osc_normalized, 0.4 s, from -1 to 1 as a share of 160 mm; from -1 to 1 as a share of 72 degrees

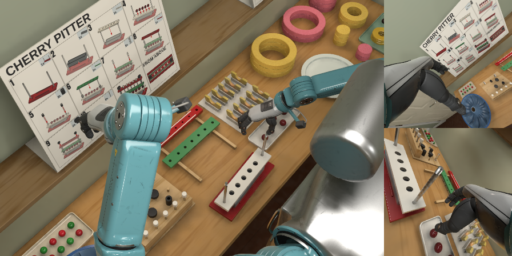R 398 -237 80, 4 3 -100, 80 59 5, 62, tips 15 8 125, 24 85 125, 6 85 126. L 389 299 617, 0 0 -100, -100 0 0, 96, tips 15 12 123, 21 -106 124, 4 -106 125. Base. Camera -44 588 1383, 38 -44 -82, -76 -65 0

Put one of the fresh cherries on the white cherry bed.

[-0.080, -0.188, -0.139, 0.008, -0.010, 0.086, -0.30, 0.000, 0.000, 0.000, 0.000, 0.000, 0.000, 0.000, 0.000, 0.000, 0.000, 0.000, 0.000, 0.000, 0.000, 0.000, -1.00, 0.000, 0.000, 0.000, 0.000, 0.000, 0.000, 0.000, 0.000, 0.000, 0.000, 0.000, 0.000]
